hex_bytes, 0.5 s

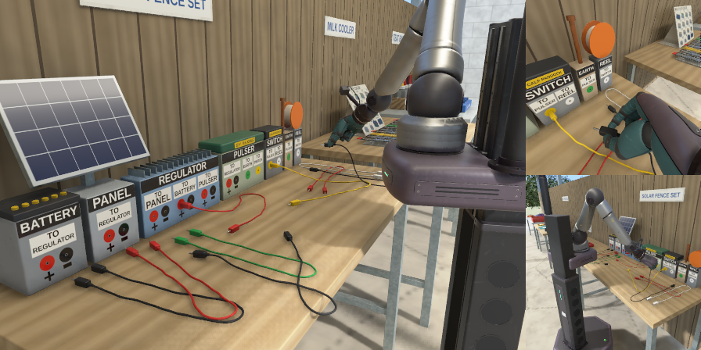R 235 283 1402, -57 82 3, 5 0 100, 2, tips 16 34 124, 16 58 125, 7 45 62, -10 43 56, -22 42 51. Base. Camera 425, 0 27 96, 100 0 0

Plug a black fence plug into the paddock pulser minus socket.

73E4B1766A428034C3FF97FF7B18257F4845825800800800800800800800800800800800800
